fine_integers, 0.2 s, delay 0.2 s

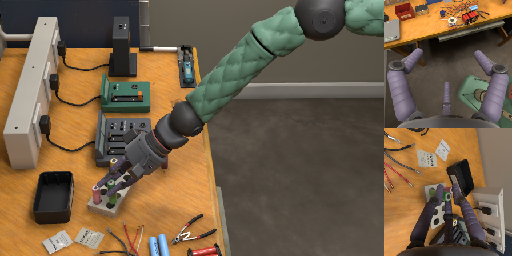R 558 -734 90, 65 -40 -65, 56 -34 76, 21. L 437 27 290, 45 -67 -59, -64 -70 31, 102. Camera 1063 -93 964, -59 -47 -65, -65 76 4
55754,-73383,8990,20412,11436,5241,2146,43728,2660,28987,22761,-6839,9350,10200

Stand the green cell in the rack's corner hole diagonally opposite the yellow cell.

56268,-73723,8598,20380,11412,5261,1874,43693,2706,28998,22746,-6838,9360,10200
